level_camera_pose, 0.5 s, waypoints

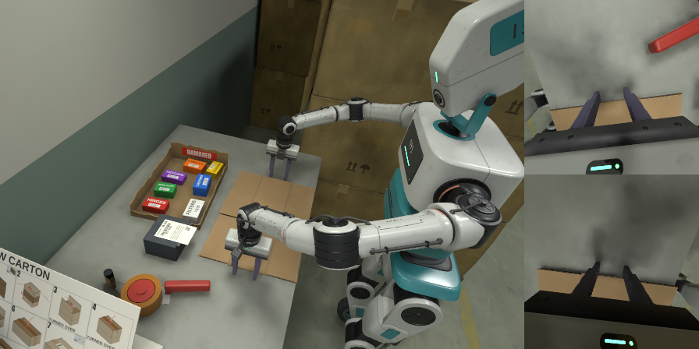R 164 896 1118, 1 100 1, 97 0 -25, 55. L 38 894 614, 0 100 0, -97 0 24, 55. Base. Camera 911, 6 62 78, 99 -10 0
R541724530501600501597500475055 L509724404500600500403500524055 B500500500

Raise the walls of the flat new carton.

R540724524500600500597500475055 L511725409500600500403500524055
